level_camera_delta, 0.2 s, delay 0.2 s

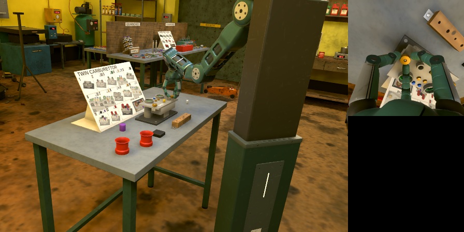R 24 434 1509, 0 100 -1, -40 -1 -92, 27, tips 0 -22 152, 18 10 151, -19 11 152. Base. Camera 545, 2 35 94, 100 -7 0

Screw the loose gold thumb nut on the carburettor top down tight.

R502500501501411500503t500499500i501501501m499500500 B500500500
